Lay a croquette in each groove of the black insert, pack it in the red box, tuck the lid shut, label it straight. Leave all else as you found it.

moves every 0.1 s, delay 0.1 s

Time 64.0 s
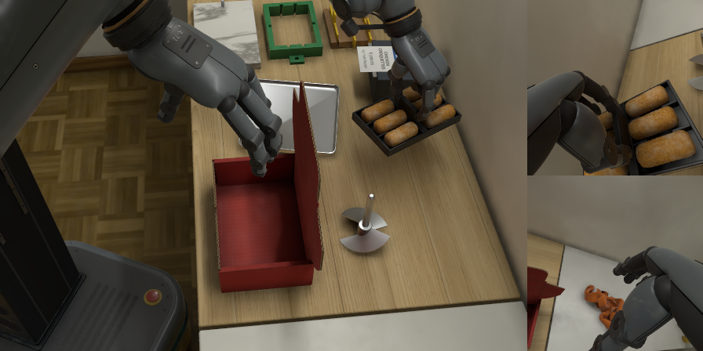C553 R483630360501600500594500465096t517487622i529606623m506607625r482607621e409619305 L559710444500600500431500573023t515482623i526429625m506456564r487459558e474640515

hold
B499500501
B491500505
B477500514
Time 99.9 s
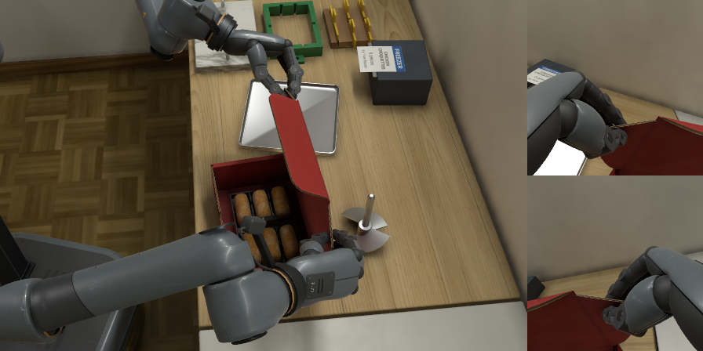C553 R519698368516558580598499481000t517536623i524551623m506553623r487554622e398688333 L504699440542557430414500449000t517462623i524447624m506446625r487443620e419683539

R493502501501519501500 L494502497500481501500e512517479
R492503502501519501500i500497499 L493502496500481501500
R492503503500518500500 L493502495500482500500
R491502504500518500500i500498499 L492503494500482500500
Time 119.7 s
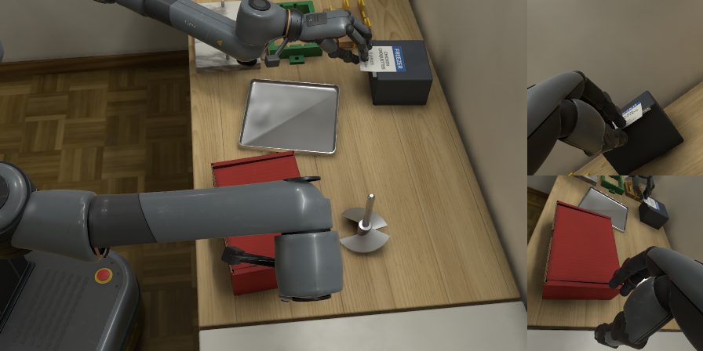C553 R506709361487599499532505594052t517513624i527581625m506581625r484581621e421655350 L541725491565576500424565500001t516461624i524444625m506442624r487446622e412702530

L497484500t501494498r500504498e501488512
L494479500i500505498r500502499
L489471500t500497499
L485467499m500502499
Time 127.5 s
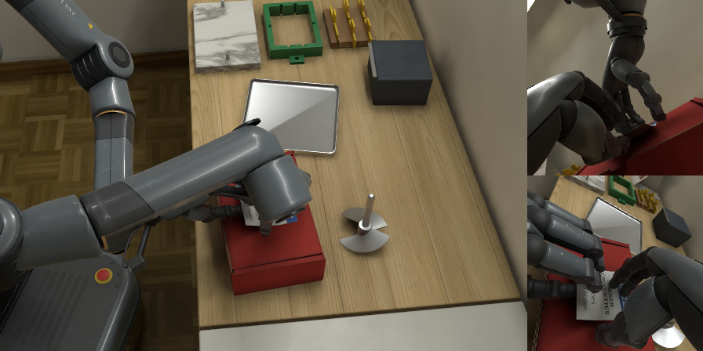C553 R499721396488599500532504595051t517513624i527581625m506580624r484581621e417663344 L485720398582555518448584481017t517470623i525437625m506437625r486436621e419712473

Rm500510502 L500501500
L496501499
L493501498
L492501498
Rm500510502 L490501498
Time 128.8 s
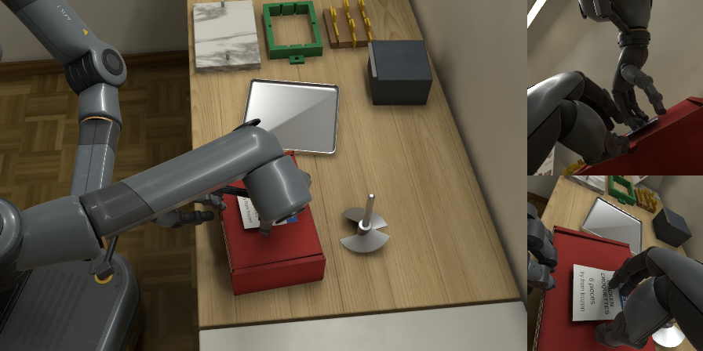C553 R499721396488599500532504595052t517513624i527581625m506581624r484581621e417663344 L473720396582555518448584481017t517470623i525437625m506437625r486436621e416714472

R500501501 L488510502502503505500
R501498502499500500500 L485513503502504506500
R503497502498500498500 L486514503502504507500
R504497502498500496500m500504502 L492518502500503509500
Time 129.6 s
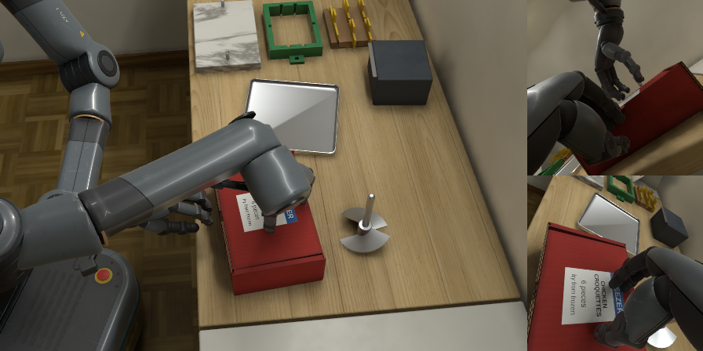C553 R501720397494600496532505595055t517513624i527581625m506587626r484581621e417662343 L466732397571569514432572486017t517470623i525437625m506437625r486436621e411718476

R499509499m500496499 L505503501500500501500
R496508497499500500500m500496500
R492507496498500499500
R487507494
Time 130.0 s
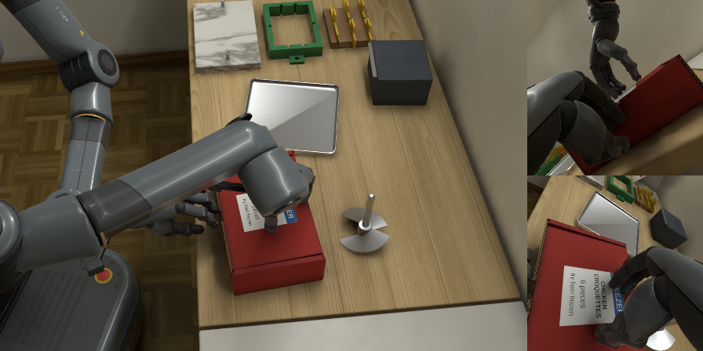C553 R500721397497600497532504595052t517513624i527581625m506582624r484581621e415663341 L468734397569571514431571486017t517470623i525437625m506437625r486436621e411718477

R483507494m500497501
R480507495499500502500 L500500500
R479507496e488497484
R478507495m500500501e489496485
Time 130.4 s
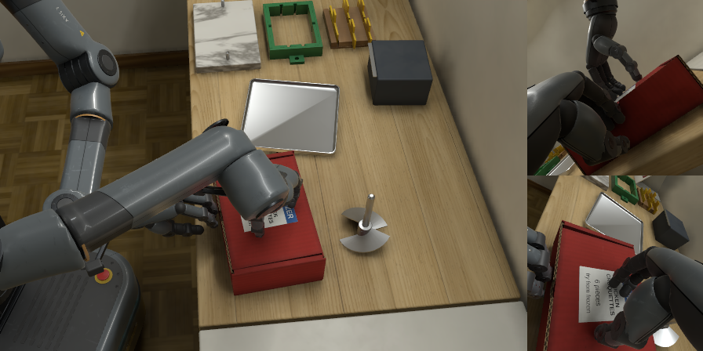C553 R494721395498600496532504595051t517513624i527582625m506579624r484581621e410662334 L468734397569571514431571486017t517470623i525437625m506437625r486436621e411718477

R478507495m500501501
R479508495i500498500m500502501
R481507495
R488507497m500503501
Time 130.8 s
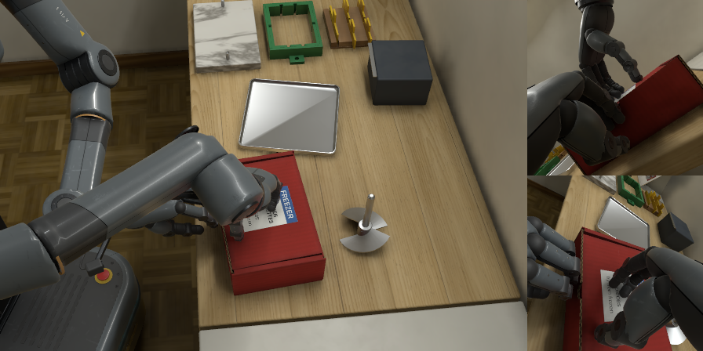C553 R486722394499600496532504595051t517513624i527581625m506579624r484581621e405661328 L468733397569571514431571486017t517470623i525437625m506437625r486436621e411718477

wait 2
Rm500503501
hold
Rm500504501 L500500500
L499499500
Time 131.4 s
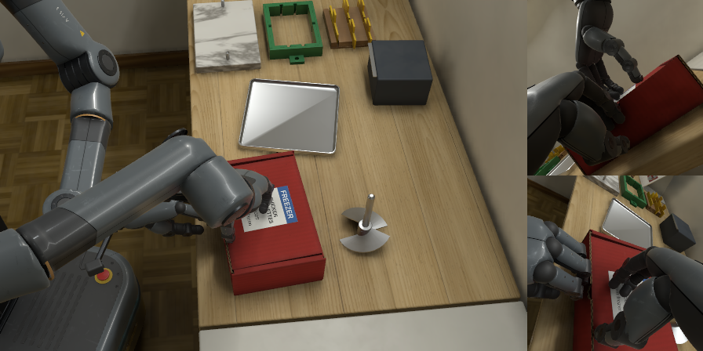C553 R484722393498600496532504595051t517513624i527581625m506580624r484581621e404661327 L468733397569571514431571486017t517470623i525437625m506437625r486436621e411718477

hold
hold
hold
R498498499 L494496501e502499501
R498489498t500497500i500502500m500507502r500502500 L486491503t500502501i500497500m500497500r500497500
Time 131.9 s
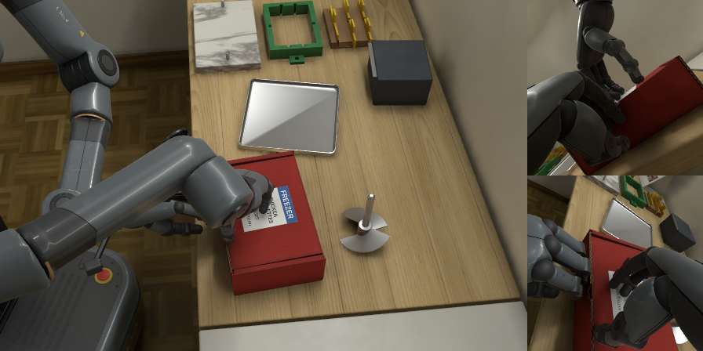C553 R484722393498600496532504595051t517513624i527581625m506580624r484581621e404661327 L467733397569571514431571486017t517470623i525437625m506437625r486436621e411718477

R499477493t500491500i501509500m500512501r499508500 L481484509t500508500i501491500m500491500r499492500
R499468486m500508500r499508500 L478477517t500513500i501486500m500486500r499489500
R500467475i501507500m500504499 L481473527t500517500i502483500m500483500r499488500e493506522
R501470465m500499499 L486472534t500519500i502482500m500482500r499486500e482511527
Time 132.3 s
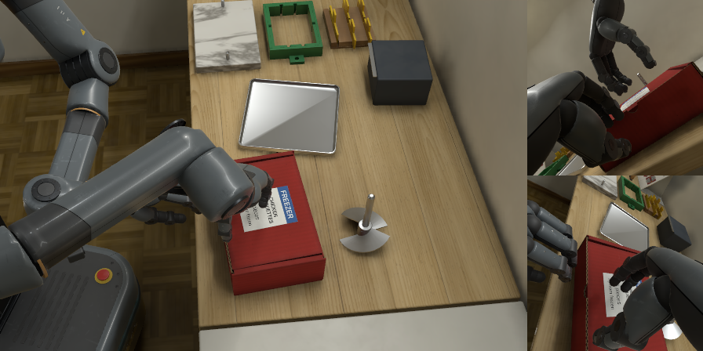C553 R484711389497600495532505595068t517505624i527588625m506591626r484588621e402656324 L459725403569571513431571486036t517479624i526427625m506427625r485428621e409720483

R502473460r500501500 L489472537t500515500i501486500m500486500r499485500e470514527
R501474460 L489472537r499488500e464513525
R500476465 L490474534e464510520
R501479470 L492478529e468508515
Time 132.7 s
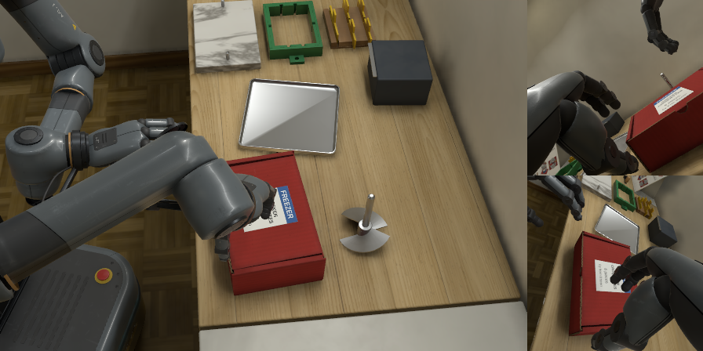C553 R484701374497600495532505595070t517504624i527590625m506590625r484590621e398652321 L454714417569571513430570486068t517495624i527411625m506411625r484413621e399724492

R501485477 L495484521e480504511
R501491485 L497490514
R501496493 L498495507
hold
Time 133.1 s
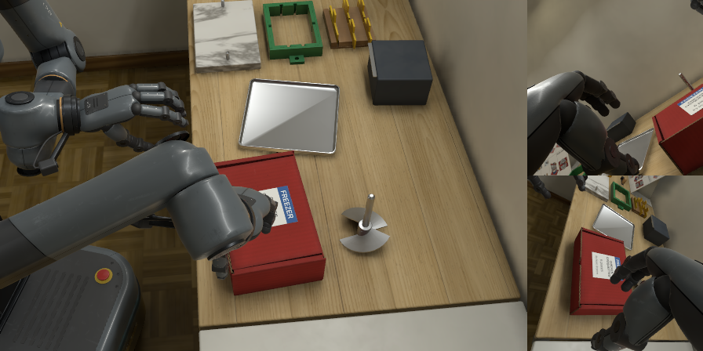C553 R484694363497600495532505595070t517504624i527590625m506590625r484590621e396649320 L452706426569571514431571486070t517497624i527410625m506410625r484410621e390726497

R500500500
hold
hold
hold
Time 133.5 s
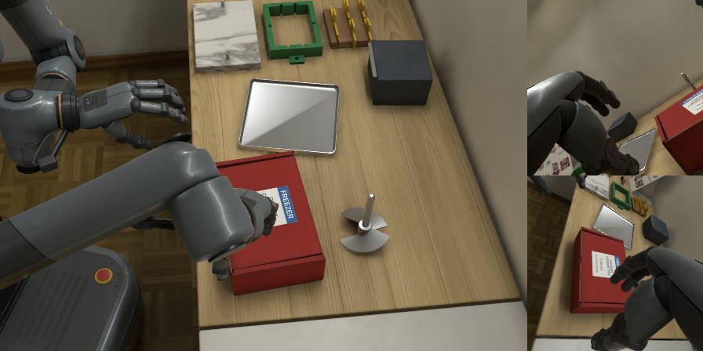C553 R484693363497600495532506595070t517504624i527590625m506590625r484590621e396649320 L451706427569571514431571486070t517497624i527410625m506410625r484410621e390726498

hold
hold
hold
hold
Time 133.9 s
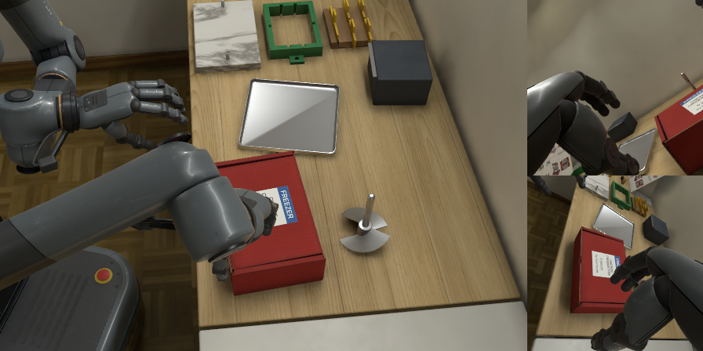C553 R485693363497600495532506595070t517504624i527590625m506590625r484590621e396649320 L451706427569571514431571486070t517497624i527410625m506410625r484410621e390726498

done
